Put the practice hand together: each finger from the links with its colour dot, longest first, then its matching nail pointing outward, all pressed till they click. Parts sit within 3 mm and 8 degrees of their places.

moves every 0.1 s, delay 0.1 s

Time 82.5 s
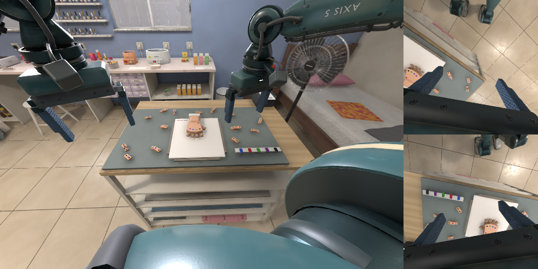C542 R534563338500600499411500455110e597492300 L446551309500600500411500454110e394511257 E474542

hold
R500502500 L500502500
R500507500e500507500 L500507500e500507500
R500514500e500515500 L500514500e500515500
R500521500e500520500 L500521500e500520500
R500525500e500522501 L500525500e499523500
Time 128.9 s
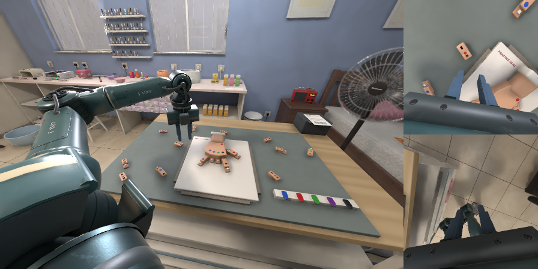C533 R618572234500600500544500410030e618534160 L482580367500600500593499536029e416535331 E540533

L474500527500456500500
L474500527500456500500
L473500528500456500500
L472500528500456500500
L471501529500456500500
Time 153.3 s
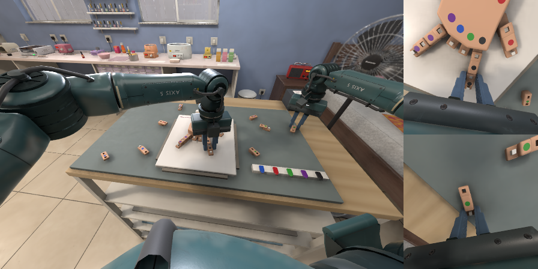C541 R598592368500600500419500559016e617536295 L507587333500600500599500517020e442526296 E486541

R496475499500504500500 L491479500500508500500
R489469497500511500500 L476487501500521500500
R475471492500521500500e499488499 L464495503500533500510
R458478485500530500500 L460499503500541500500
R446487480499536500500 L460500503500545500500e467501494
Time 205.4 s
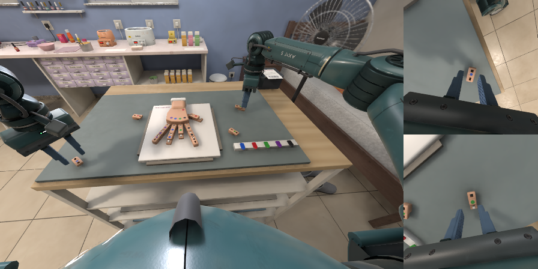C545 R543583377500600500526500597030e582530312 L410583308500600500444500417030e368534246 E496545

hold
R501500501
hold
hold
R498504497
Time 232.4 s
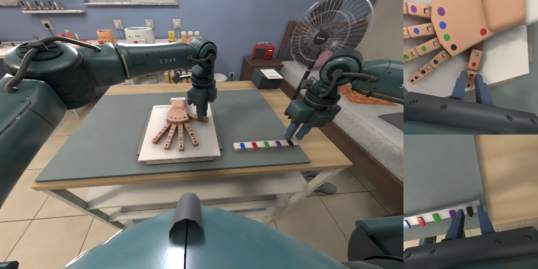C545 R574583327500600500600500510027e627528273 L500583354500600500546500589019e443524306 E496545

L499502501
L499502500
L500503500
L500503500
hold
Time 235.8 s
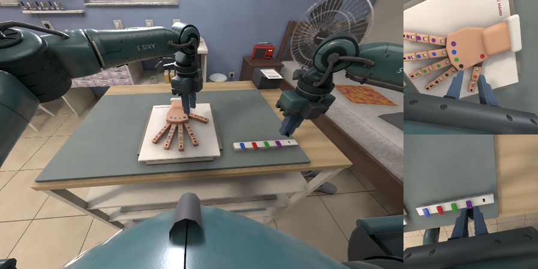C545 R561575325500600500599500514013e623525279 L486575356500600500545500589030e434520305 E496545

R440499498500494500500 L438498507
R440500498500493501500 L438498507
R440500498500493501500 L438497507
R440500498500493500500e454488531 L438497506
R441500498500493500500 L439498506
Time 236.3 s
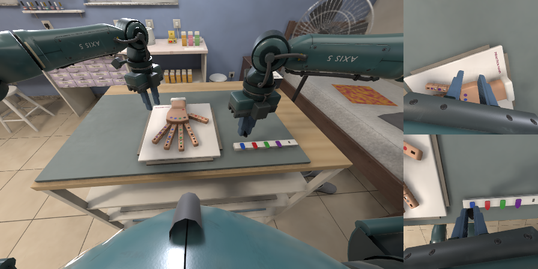C545 R529575324500600500596500527013e604517299 L452574359500600500545500589030e411520298 E496545

R442500498500494501500 L440498506
R445501498500494501500 L445498506
R454501498500495501500 L455498505
R465503498 L467498503
R478507500501498500500 L482499502
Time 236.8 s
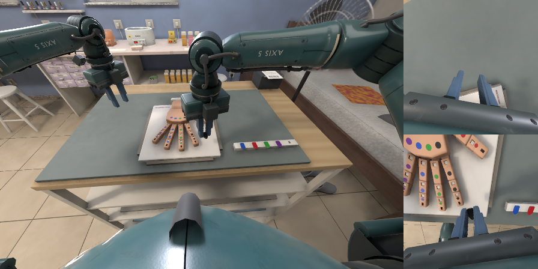C545 R501575323500600499593500537013e577514311 L424573361500600500545500589030e399522291 E496545

R488510500
R495508500
R499503500500500501500
hold
hold
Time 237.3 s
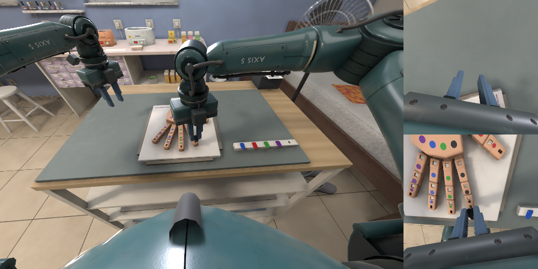C545 R496579322500600500593500538013e571516313 L421572362500600500545500589030e398522291 E496545

hold
hold
L500499500
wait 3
R500503500
R500506500
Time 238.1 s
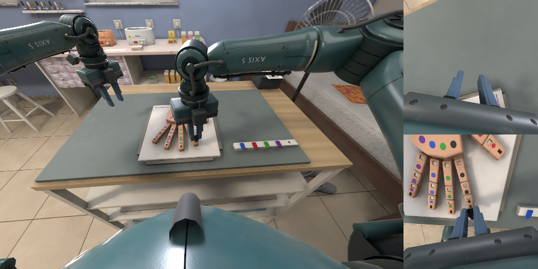C545 R496579322500600500592500538013e571516313 L421572362500600500545500589030e398522291 E496545

R500507500
R500505500
R500504500
R500504500
R500503501
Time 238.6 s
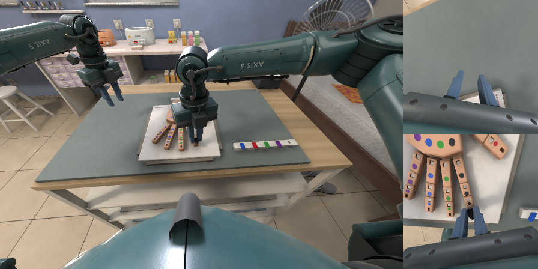C545 R496581323500600500592500538013e571517313 L421572362500600500545500589030e398522291 E496545

R500503501
R500504501
R500505501
R500505501
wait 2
R500510500
R500515500
R500517500
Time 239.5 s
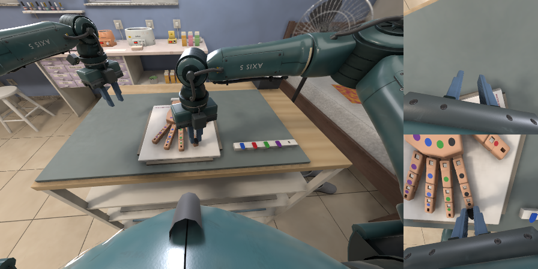C545 R496582323500600501592500538013e571518313 L421572362500600500545500589030e398522291 E496545

R500517501
L500501501
hold
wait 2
R500509500
R500506500
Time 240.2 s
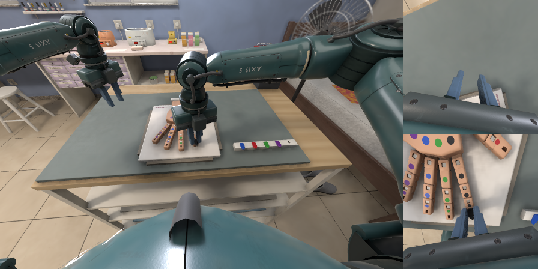C545 R496583323500600501593500538013e570519314 L421572362500600500545500589030e398522291 E496545

R500505500
hold
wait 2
R500505500500500500510
R500505500500500500507
hold
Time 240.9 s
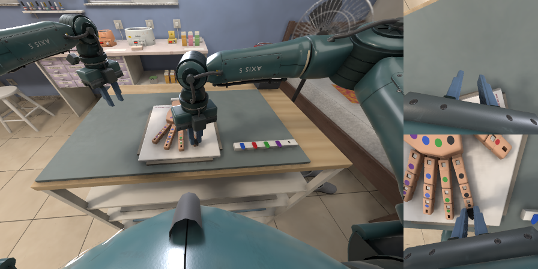C545 R495583323499600500593500538017e570518313 L421572362500600500545500589030e398522291 E496545

hold
R502498501
R502486501e501490497
R508481501500501500500
R522489500500502500500
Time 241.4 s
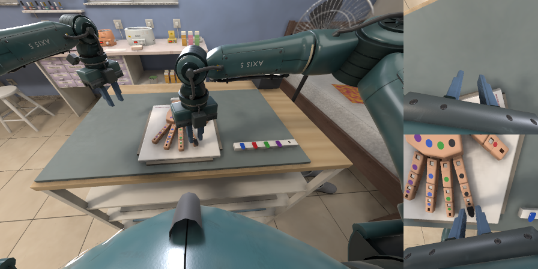C545 R496580323500600500593500538020e570517313 L421572362500600500545500589030e398522290 E496545

R536499501500504500507
R547501502500506500500
R553501502500508500500
R555501502499509500500
R556501502499509499500e547504474
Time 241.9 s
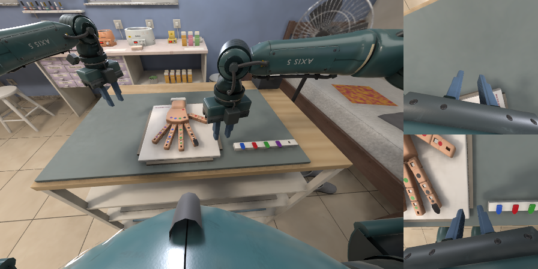C545 R519579324499600501596500528027e590516307 L421572362500600500545500589030e398522291 E496545

R556501502500509499500e544505471
R554501502500508500500e541507469
R551502502500507500500
R542506501500506499500
R529512500500505499500
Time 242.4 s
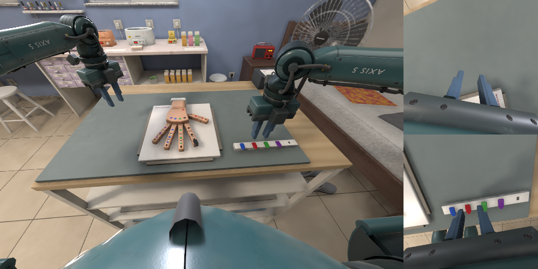C545 R548579325499600500599501513027e613521291 L421572362500600500545500589030e398522291 E496545

R516513501
hold
hold
R500500500
hold
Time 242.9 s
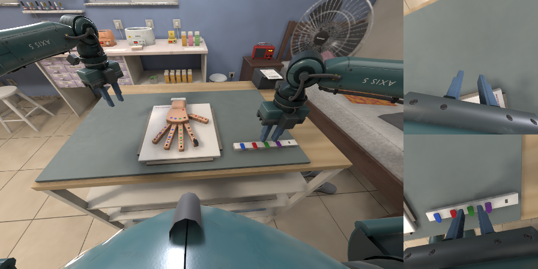C545 R554583325500600500600500510027e618524286 L421572362500600500545500589030e398522291 E496545

R500502499
R499504497499500500500
R499508496
R499513498
R500512500
hold
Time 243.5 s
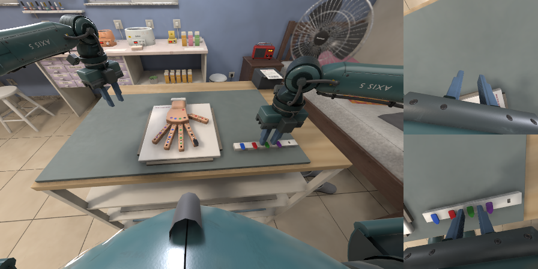C545 R553587324500600499600500509027e618525286 L421572362500600500545500589030e398522291 E496545

R500503500
hold
hold
R500501500
R500499500500500500473
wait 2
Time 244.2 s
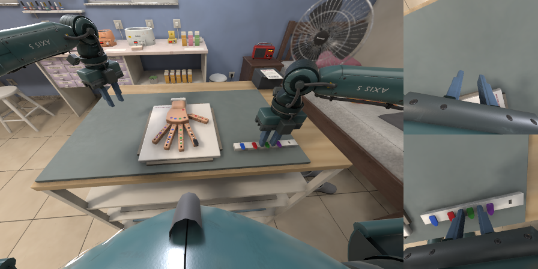C545 R553587324500600500600500509022e618525286 L421572362500600500545500589030e398522291 E496545

hold
hold
hold
R500498500
R500490500
R498481500
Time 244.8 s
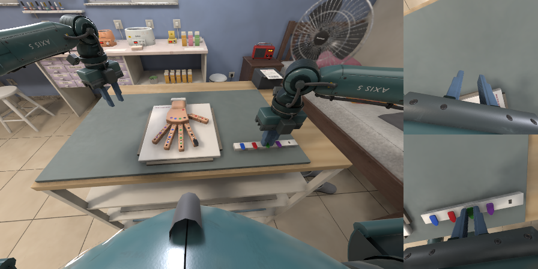C545 R553587324500600500600500509013e618525286 L421572362500600500545500589030e398522291 E496545

R490475499500499500500
R479474498e486483511
R461482497e475481522
R446492496500499500500e463484531
R439498494e455487534 Le500496499
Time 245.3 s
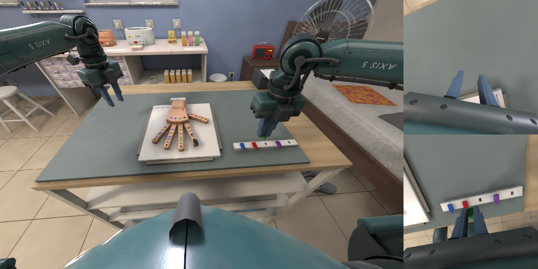C545 R544576323501600500599499510013e612518291 L421572362500600500545500589030e398522291 E496545

R437500494500499501500e451490532
R437500494500498501500e448491528
R438500495e445493524
R439500494500499501500e445495519
R441500494500499501500e446496514
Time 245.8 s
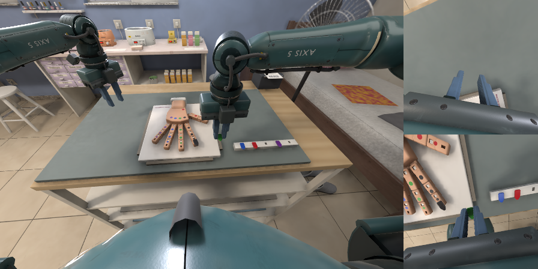C545 R511575320501600500599499513013e584512307 L421572362500600500545500589030e398521290 E496545

R450501495
R461503497
R475507498
R486510499
R494508500500499500500
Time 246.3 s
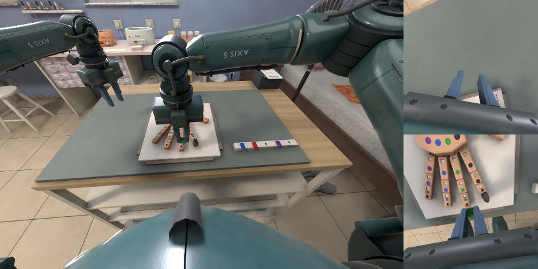C545 R487576317500600500599500514013e561512312 L421572362500600500545500589030e398521290 E496545

hold
hold
hold
R501503500
R502506500
R501507500
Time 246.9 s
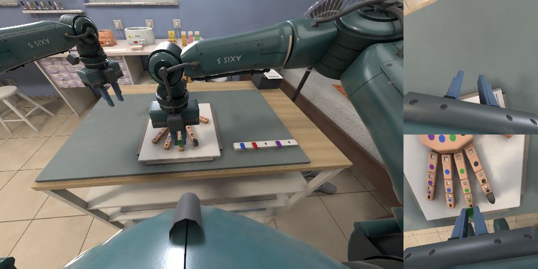C545 R485579317500600500599500515013e560513313 L421572362500600500545500589030e398521290 E496545

R500505500
R500504500
R500504500
R500503501
R500503501
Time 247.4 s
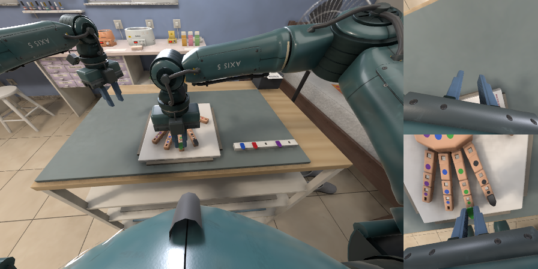C545 R485582317500600500599500515013e560515313 L421572362500600500545500589030e398521290 E496545

R500504501
R500505500
hold
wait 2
R500510500
R500515500
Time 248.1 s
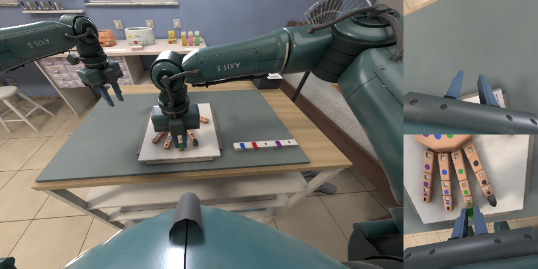C545 R485582317500600500599500515013e560515313 L421572362500600500545500589030e398521291 E496545

R500515500
R501514500
hold
hold
hold
R501513500
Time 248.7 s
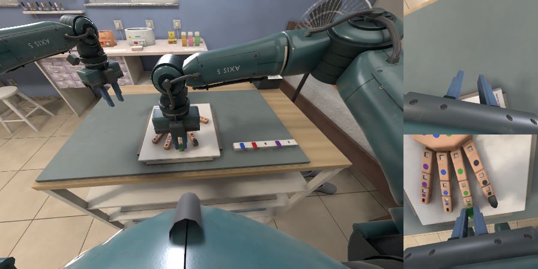C545 R485583318500600500599500515013e560516314 L421572362500600500545500589030e398521291 E496545

R501510500
R501506500
R501505500
hold
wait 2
R501505500500500500510
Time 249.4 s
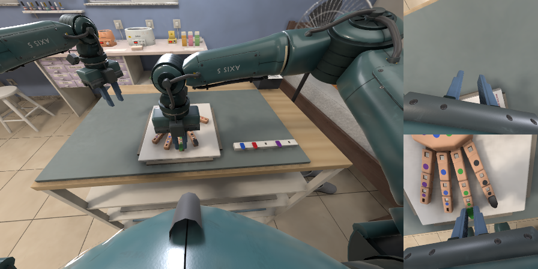C545 R485583317500600500599500515013e560516314 L421572362500600500545500589030e398521291 E496545

R501505500500500500507
hold
hold
R502503501
R502492500
R504482501
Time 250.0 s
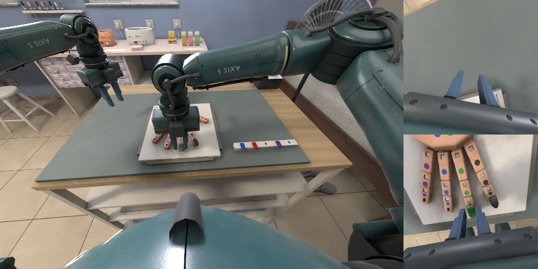C545 R485583317499600500599501515019e560516314 L421572362500600500545500589030e398521291 E496545

R516485502
R531495504500501500507
R545500505
R553501506500502500500
R557502507
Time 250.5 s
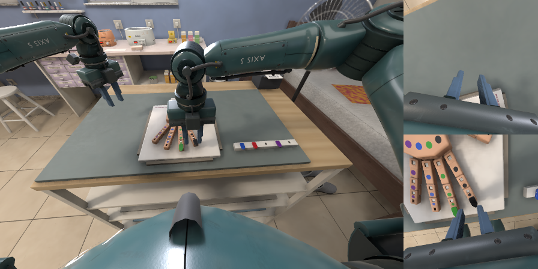C545 R497579319500600500599500514027e572514311 L421572362500600500545500589030e398521290 E496545

R558502507500502499500e551503481
R556502506500502499500e549502477
R551503505500502500500
R539509504
R524514503500501499500
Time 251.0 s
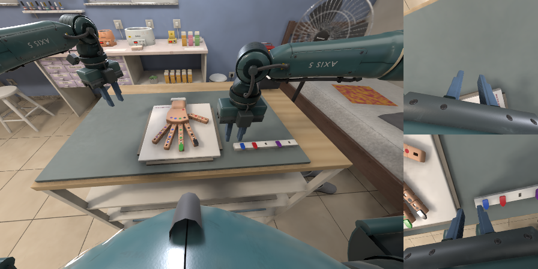C545 R527580322499600500600501510027e600516301 L421572362500600500545500589030e398521290 E496545

R511511502
hold
hold
hold
hold
R499503498
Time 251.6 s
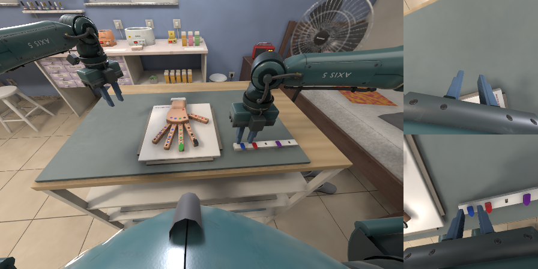C545 R534583323500600500600500509027e605519298 L421572362500600500545500589030e398521290 E496545

R499506496499499500500
R499510497
R499512499
R500508500
R500503500
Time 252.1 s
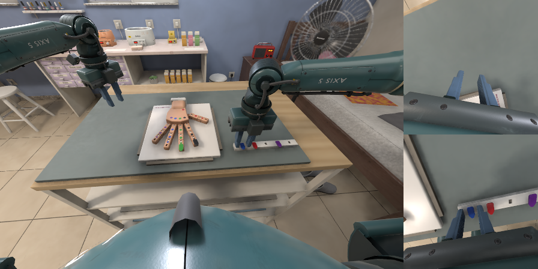C545 R533587322500600499600500510027e604521299 L421572362500600500545500589030e398521290 E496545

hold
hold
R501501500
R501499500500500500473
hold
hold
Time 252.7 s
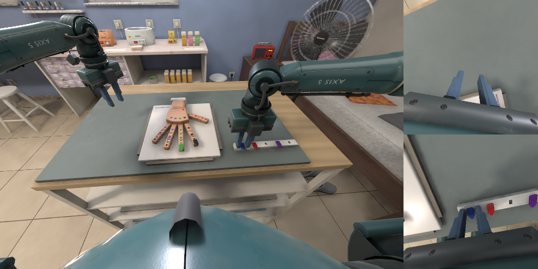C545 R534587322501600500600500510016e604521299 L421572362500600500545500589030e398521290 E496545

hold
R499498500
R499490500
R499481500
R492475500500501500500
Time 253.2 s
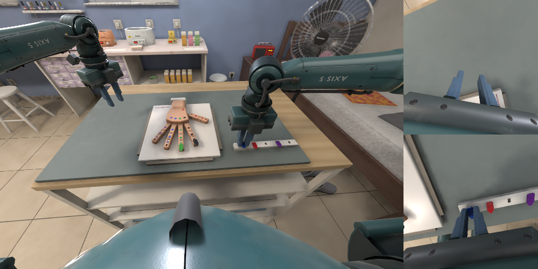C545 R533584322500600500600500510013e604520299 L421572362500600500545500589030e398521290 E496545

R482475499500502500500
R466483498500503500500e472485514
R453492498500505500500e460487520
R446497497500505500500e452490521
R444499497500505501500e450494519
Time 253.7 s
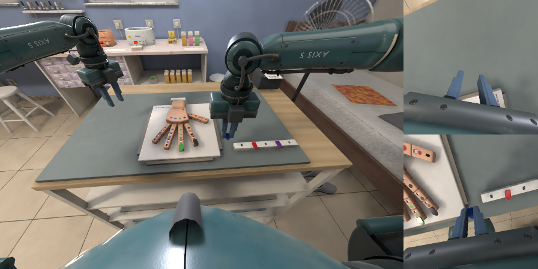C545 R517575321501600500600499504013e593513304 L421572362500600500545500589030e398521290 E496545

R443500497500506501500e447495516
R443501497500506501500e446496512
R445501497500505501500
R448500497500505501500
R458501498
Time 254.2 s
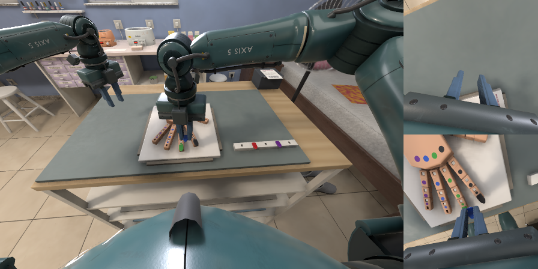C545 R487576319500600499600500494013e564511312 L421573362500600500545500589030e398521290 E496545

R468503499500502500500
R479507499500502500500
R489510499
R496507500
hold
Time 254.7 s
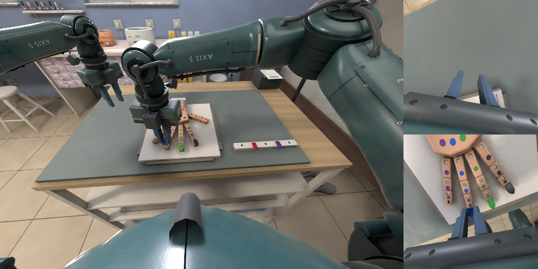C545 R474579318501600499600499490013e548513312 L421572362500600500545500589030e398521290 E496545

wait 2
R501503500
R501506500500501500500
R500507500
R500506500
R500504500
